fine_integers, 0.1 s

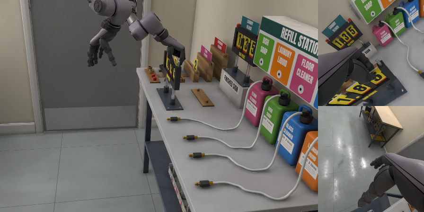R 522 16 1024, 22 9 -97, -74 -63 -23, 96, tips 15 -12 123, 26 105 124, 5 106 125, -16 106 122, -40 102 103. L 441 368 968, 3 9 -100, -20 -98 -10, 1, tips 15 -37 125, 21 -54 126, 5 -53 125, -12 -43 56, -28 -40 51. Base. Camera 1720 -200 1453, -83 32 -45, 33 94 6
52238,1646,102446,-26768,12529,-2449,9600,1501,-1206,12306,2592,10544,12443,500,10634,12532,-1610,10619,12174,-3973,10203,10318,44079,36793,96814,-30311,3013,-325,148,1467,-3709,12465,2101,-5392,12576,500,-5321,12539,-1175,-4256,5562,-2780,-4038,5064,0,0,0

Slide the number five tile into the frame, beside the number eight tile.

52234,1647,102447,-26767,12529,-2445,9600,1499,-1201,12307,2592,10539,12445,500,10631,12533,-1610,10615,12175,-3972,10200,10320,44049,36784,96753,-30311,3015,-348,239,1473,-3660,12459,2097,-5457,12576,500,-5300,12507,-1164,-4261,5554,-2739,-3965,5112,-7,-4,1
